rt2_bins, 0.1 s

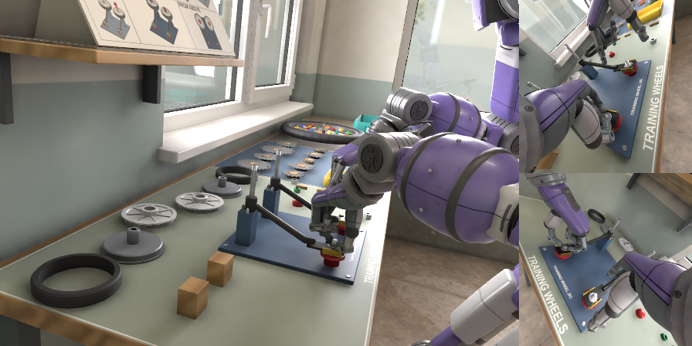R 298 -82 84, -1 2 -100, 87 50 0, 65, tips 15 -8 124, 15 100 126, 6 44 74, -10 40 66. L 299 76 39, 2 -1 -100, -71 71 -2, 7, tips 18 -31 107, 18 -61 108, 6 -44 65, -10 -42 58. Base. Camera 231 756 349, 29 -92 -27, -94 -33 10

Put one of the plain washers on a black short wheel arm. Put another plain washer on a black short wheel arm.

0 127 122 129 128 128 131 124 128 131 128 128 126 128 128 128 128 128 128 128 128 128 128 128 128 128 231 128 129 128 128 127 128 128 128 128 128 128 128 128 128 128
